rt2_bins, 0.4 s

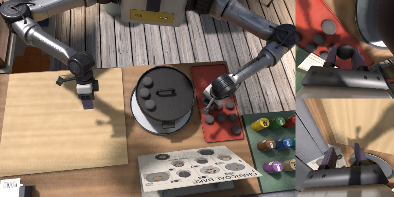R 546 -228 199, 52 9 -85, -83 -14 -53, 50. L 456 307 101, 0 0 -100, -67 -74 0, 40. Base. Camera 859 -19 1075, -37 3 -93, -7 100 6

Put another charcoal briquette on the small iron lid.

0 128 128 128 128 128 128 120 148 77 201 128 129 80 172 128 128 128
